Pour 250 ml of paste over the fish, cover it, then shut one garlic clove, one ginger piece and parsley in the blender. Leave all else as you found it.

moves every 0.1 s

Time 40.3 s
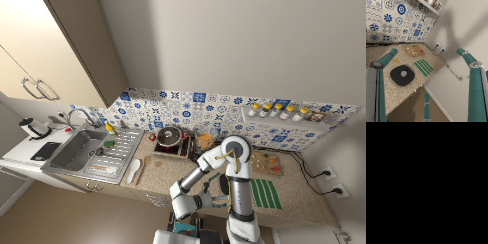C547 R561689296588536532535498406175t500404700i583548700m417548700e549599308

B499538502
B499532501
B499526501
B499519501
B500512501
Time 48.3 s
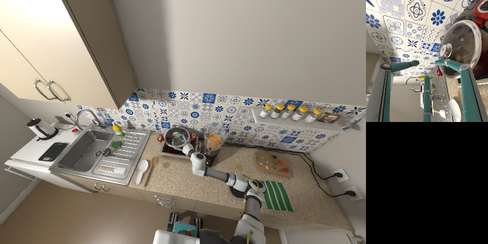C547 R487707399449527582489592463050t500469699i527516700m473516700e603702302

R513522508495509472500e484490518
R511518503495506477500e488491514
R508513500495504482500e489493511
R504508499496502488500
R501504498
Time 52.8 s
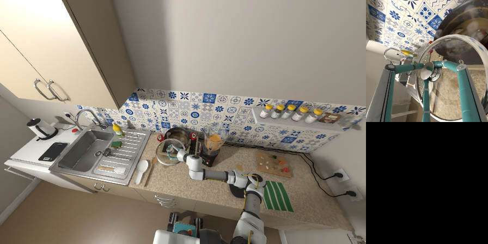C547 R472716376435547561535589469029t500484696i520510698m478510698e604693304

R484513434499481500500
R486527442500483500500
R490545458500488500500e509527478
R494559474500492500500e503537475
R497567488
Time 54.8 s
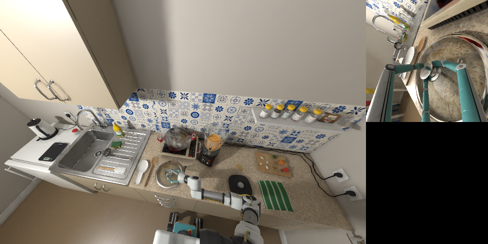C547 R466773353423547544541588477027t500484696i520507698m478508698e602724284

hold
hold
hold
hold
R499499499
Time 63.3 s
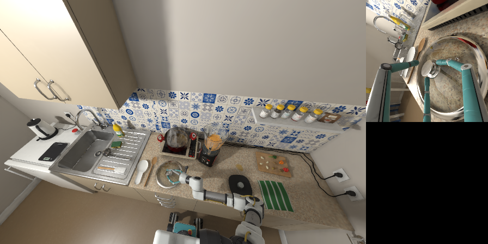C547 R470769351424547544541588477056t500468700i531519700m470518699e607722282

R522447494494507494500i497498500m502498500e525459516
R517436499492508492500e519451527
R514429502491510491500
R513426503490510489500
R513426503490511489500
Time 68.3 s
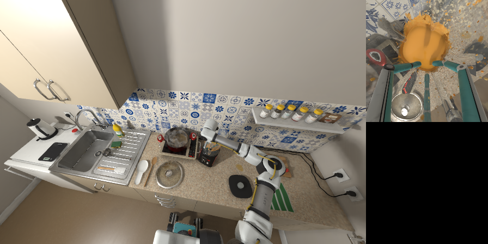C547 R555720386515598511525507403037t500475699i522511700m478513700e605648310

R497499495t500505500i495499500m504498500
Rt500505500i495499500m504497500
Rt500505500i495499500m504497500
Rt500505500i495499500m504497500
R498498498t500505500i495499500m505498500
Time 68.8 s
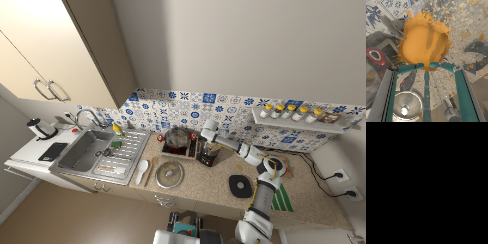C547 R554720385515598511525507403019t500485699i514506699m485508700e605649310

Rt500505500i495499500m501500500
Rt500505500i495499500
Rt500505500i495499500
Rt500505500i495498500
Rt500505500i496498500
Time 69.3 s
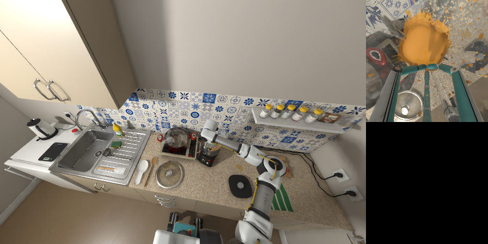C547 R554720386515598511525507403009t500493699i507504700m485508700e605649310

Rt500504500i496497500
Rt500510496i487492494m515492495
Rt500515493i480488490m522488491
Rt500506497i492494496m510494497
Rt500509497i488490494m513492495
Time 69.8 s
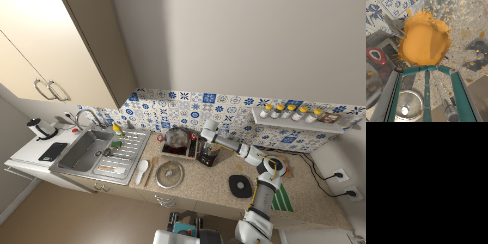C547 R554720385514598511525507403001t500498698i503505699m489507699e605649310

Rt500524488i470479481m531481483
Rt500538478i454470465m548472468
Rt500539477i452469463m549471466
Rt500535480
Rt500533482i452467462
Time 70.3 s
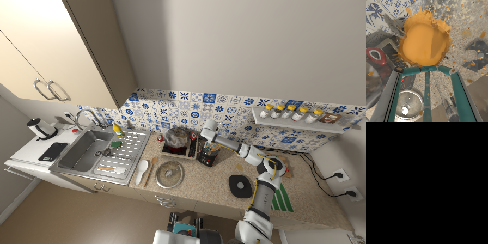C547 R554720385514598510525507403000t500502696i502506699m491506698e606649310

hold
hold
hold
hold
R499490499
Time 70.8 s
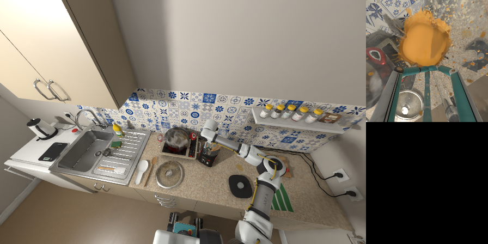C547 R554720385514598510525507403000t500501696i502506699m491506698e606649310

R499482499m549472466
R498472499i452467461e498484499
R497462499501500500500
R496450498t500532483
R497446497502500498500
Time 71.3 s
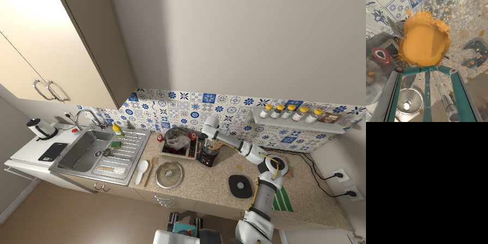C548 R555715384513599510525506403000t500502696i502506699m491507698e606646309

R497446498
R498451498i451467461
R498461498
R498469498
R498480498
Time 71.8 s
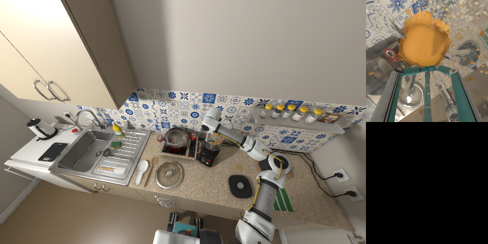C547 R553695385513599510525506403000t500501696i502506699m491507698e602636309

hold
Rt500531484i451467460
R498495498502500498500m550472466
hold
R498495498
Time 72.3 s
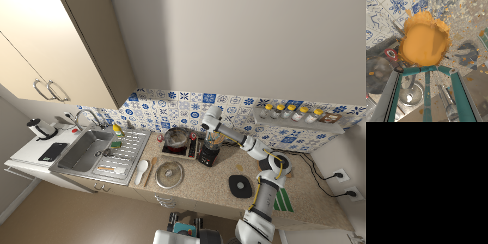C547 R553693385514599510525506403000t500501696i502506699m491507699e602636308

B500502500
R498495498502500498500 B500510500
Rm550472465 B500521500
B501533500
B501544501
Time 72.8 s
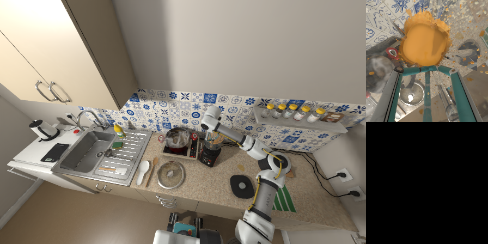C547 R549693386514599510524507403000t500501696i502506699m491507698e594635310

Ri451467459 B501554501
Rt500530485 B501561501
B501565501
B501568501
B501570501
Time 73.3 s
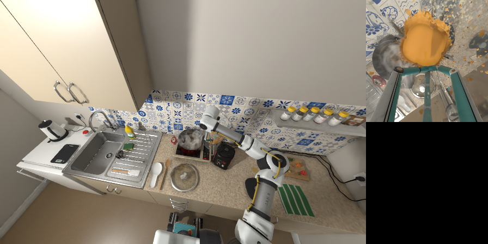C546 R550694390515598510525506403000t500501696i502506699m491507698e598637314

B501571501
Ri450467459 B501569501
B501565501
B501559501
B500551501
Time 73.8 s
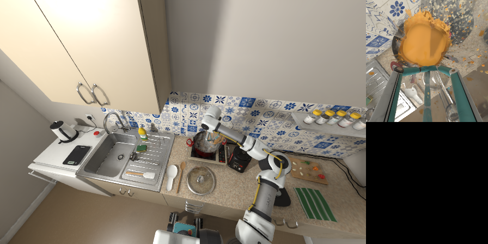C547 R552692386514598510526506404000t500501696i502506699m491507698e602635310

B500542501
B500531501
B501520500
hold
Rt500530486
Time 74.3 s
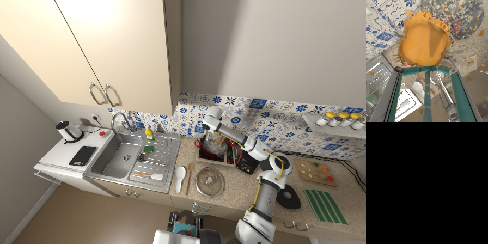C547 R558693386515598510526506404000t500501696i502506699m491507698e610636309

Ri450467458
hold
Rt500530485
hold
hold
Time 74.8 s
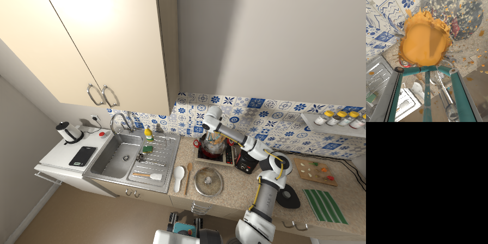C547 R552693383514598510525507403000t500501697i502506699m491507698e600636307

R489494500501503500500 B500499500
R485493502500506502500
R478492506499511505500
R472491509498514507500
R465490512497518508500
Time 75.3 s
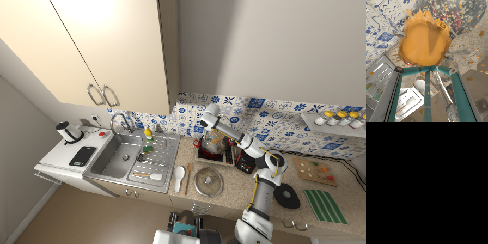C547 R547693384510599507517505402000t500501697i502506699m491507698e596636310

R461489512496519510500
R460489512496520510500e469499516
R460489512496521511500e470500515
R461489512496521510500e469499514
R461489512496521511500i449467457e471500513
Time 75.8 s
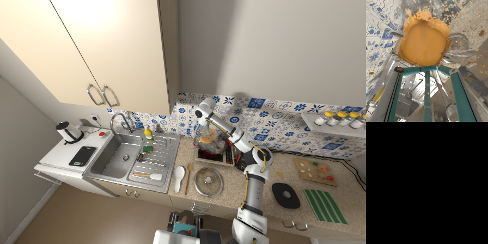C547 R530690390494600498486497401000t500501697i502505699m492507698e584636316

R461490512496521510500m550473465e471502512
R461489511496521511500e473501511
R461490511495521510500e472501509
R461491511495520511500e474501508
R464495511495519512500e479506508
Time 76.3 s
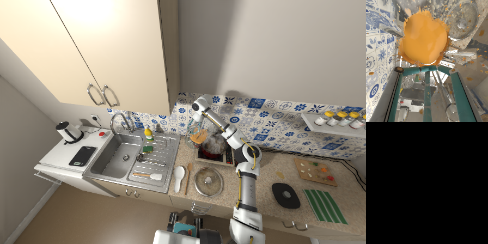C547 R514687395476597494460484410000t500500697i502505699m492507698e574637320

R467501509496517514500e490512507
R479514506496513517500t501530486e508522503
R490524503497508520500e524533498
R503531500498504522500e533541497
R509529499499502523500t501531485e535543494
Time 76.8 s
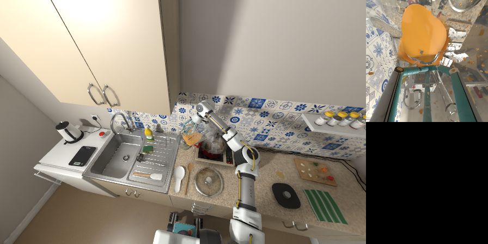C547 R503691405451587494452467419000t500500697i503505699m492506698e580644327

R513522498500500522500e531539493
R513513498500500520500m549474466e524533493
R510506498500500516500e516524493
R507501498500500511500e509517496
R503498498500500506500e502509499
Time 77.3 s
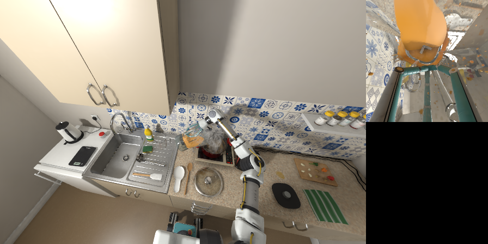C547 R507700399428569494462454420000t500499698i503504699m492506698e590661316

R501498497499500502500t501531485e498504501
R499497497t501531484e496499502
Rt501531484e496498502
Rt501531484
R499495498500500499500t501531484
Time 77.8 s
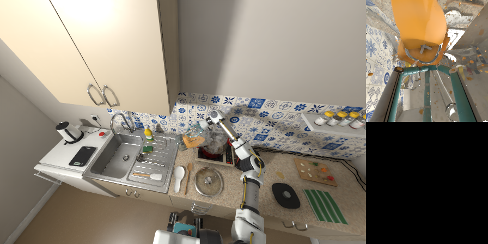C547 R507700399426567494463452420000t500499697i503504699m492506698e591662316

R502497498500500501500t501531484
R507498498500500504500t501531484e503505498
R511499498500500507500t501531484i447469456e506509496
R512497498499500509500t501531484e506510495
R511496498500500509500t501531484e505509497
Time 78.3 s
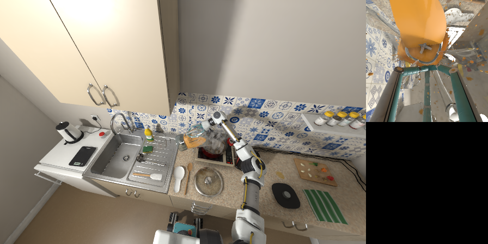C547 R510701399422562494467450420000t500499697i503504699m492506698e593665315

R508496497499500507500t501531484m548474466e503508497
R506495498500500506500t501531484e501506499
R505495498500500504500t501531485e499502501
R503496498500500503500t501531485e498503501
R502496498t501531485e498502500
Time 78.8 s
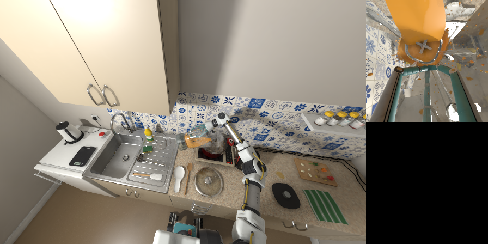C547 R513700399416554493472446420000t500499698i503504699m492505698e595668314

R501496498500500501500t501531485e496501503
Rt501531485e497498502
Rt502531485
Rt502531485m548474467
Rt502531485
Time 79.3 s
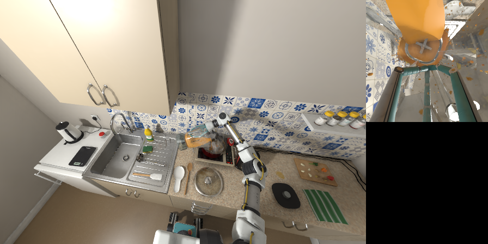C547 R513700399415552493473446420000t500499698i503504699m492505698e595669313

Rt502531485i446470455
Rt502531485
Rt502531485
R498496497t502531485
R498495496t502531485m547474467
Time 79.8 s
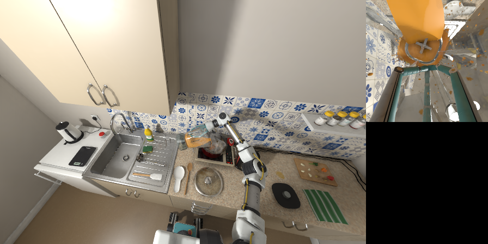C547 R513700399415552493473446420000t500499698i503504699m492505698e595669313

Rt502531485
R499496497t502531485
Rt502531485
Rt502531485i446470454
Rt502531485
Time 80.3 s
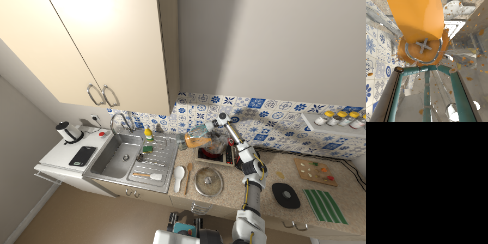C547 R513699399415552493473446420000t500499698i503504699m492505698e595669313

Rt502531485
Rt502531485
Rt502531485
Rt502531485
Rt502531485i445470454
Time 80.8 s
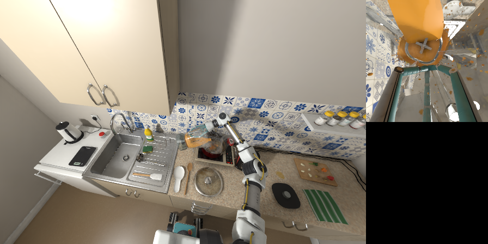C547 R513699399415552493473446420000t500499698i503504699m492505698e595669313

Rt502531485
Rt502531485
Rt502531485
Rt502531485
R500496498500500500500t502531485i445470453m547474468
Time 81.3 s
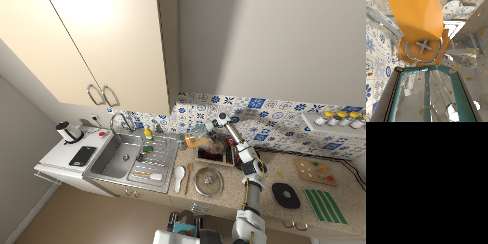C547 R513699399415552493473446420000t500499698i503504699m492505698e595669313

Rt502531485
R501496498500500501500t502531485
Rt502531485
R501496498500500501500t502531485m546474468
Rt502531485
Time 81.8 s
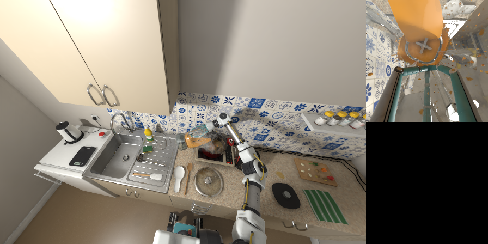C547 R513699399414551493474445420000t500499698i503504699m492505698e595669313

R501497498500500501500t502531485
Rt502531485
Rt502531485
Rt502531485
R499496497t502531485
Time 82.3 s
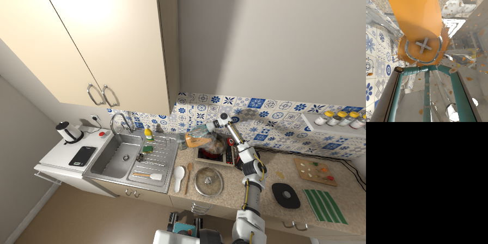C547 R514699399413549493475445421000t500499698i503504699m492505698e595670313

Rt502531485
Rt502531485
Rt502531485i444470452
Rt502531485
Rt502531485
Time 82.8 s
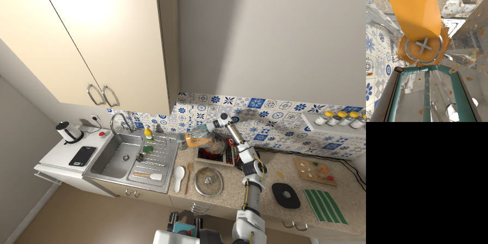C547 R514699399413549493475445421000t500499698i503504699m492505698e596670313

Rt502531485
Rt502531485
Rt502531485
Rt502531485
Rt502531485
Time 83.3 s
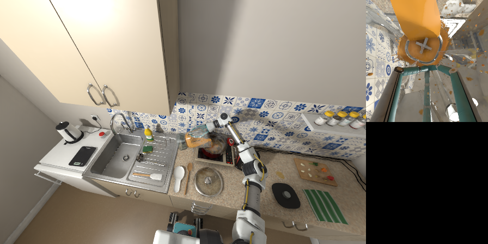C547 R514699399413549493475445421000t500499698i503504699m492505698e596670313

Rt502531485
R500496498500500500500t502531485
Rt502531485
R501497498500500501500t502531485m546474469
R501497498500500501500t502531485
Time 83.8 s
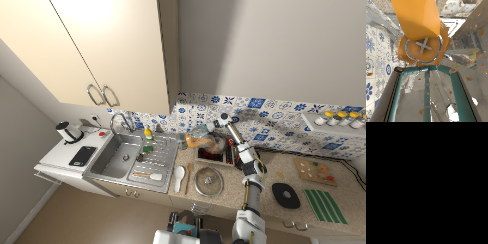C547 R514699399413549493475444421000t500499698i503504699m492505698e596670313

R502497498500500501500t502531485
R501496498500500501500t502531485
R501497498t503531485
Rt503531485i444470451
Rt503531485
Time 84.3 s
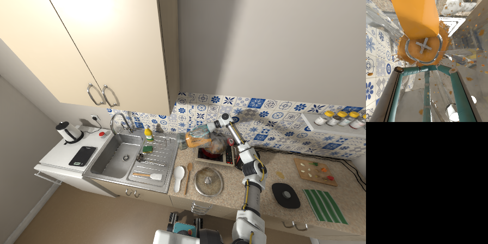C547 R515699399412547493477444421000t500499698i503504699m492505698e596671313

Rt503531485
Rt503531485
Rt503531485
Rt503531485
Rt503531485
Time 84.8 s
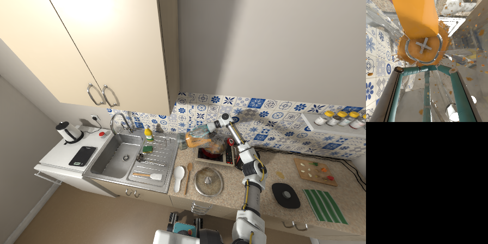C547 R515699399412547493477444421000t500499698i503504699m492505698e596671313

Rt503531485
Rt503531485
Rt503531485i443470451
Rt503531485
Rt503531485m545474469
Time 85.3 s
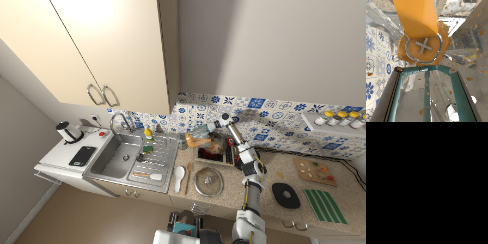C547 R515699399412547493477444421000t500499697i503504699m492505698e596671313

Rt503531485
Rt503531485
Rt503531485
Rt503531485
R499496498500500500500t503531485
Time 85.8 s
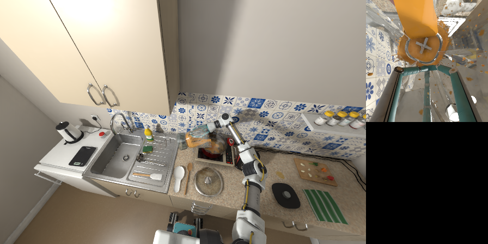C547 R515699399412547493477444421000t500499698i503504699m492505698e596671313

Rt503531485i443470450
Rt503531485
Rt503531485
Rt503531485
Rt503531485
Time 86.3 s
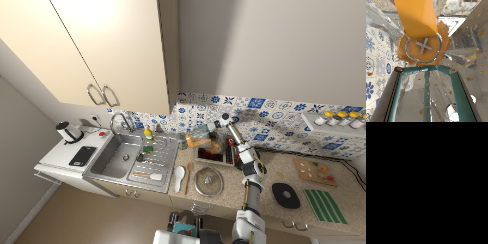C547 R515699399412546493477444421000t500499698i503504699m492505698e596671313

Rt503531485
Rt503531485
Rt503531485
Rt503531485
Rt503531485m545474470
